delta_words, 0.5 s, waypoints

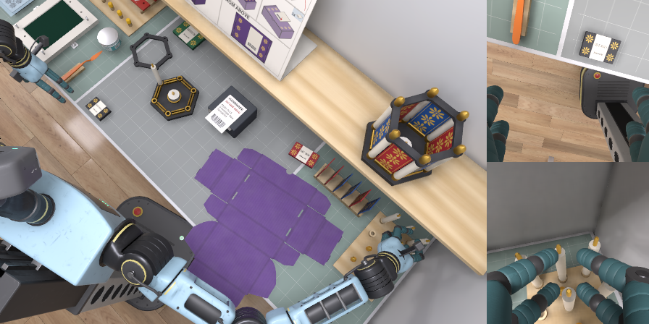R 438 995 71, 66 62 43, 54 0 -84, 15, tips 19 -16 131, 19 15 131, -19 16 131, -19 -15 131. L -571 964 516, 0 100 0, 87 0 -50, 112, tips 19 66 131, 19 -66 131, -19 -66 131, -19 66 131. Base. Camera 1154, 0 96 28, 100 0 0

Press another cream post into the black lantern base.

R right 2 down 10 tipaway 0 open 1t500500501i500501500m500500501r500499500 L left 1 tipaway 0 B500500500
